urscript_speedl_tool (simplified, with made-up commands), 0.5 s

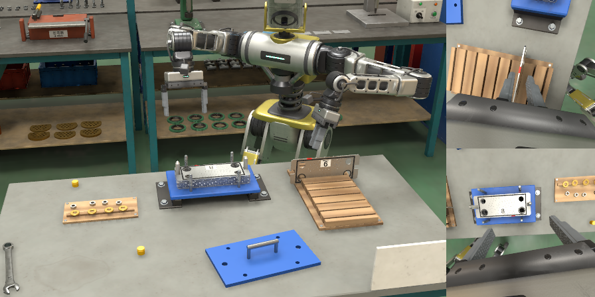R -111 737 1704, 4 96 -28, -94 -5 -33, 110. L 297 857 1719, -31 93 -22, -17 17 97, 24. Base. Camera 1002, 0 45 89, 100 -1 0

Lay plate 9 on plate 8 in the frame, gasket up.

right: speedl(in_tool([0.000, 0.000, 0.000, 0.00, 0.00, 0.00]), a=5)
right: rq_move(0)
left: speedl(in_tool([-0.074, -0.013, -0.013, -0.27, 0.02, -0.10]), a=5)
left: rq_move(200)
set_base([0.000, 0.000, 0.000])
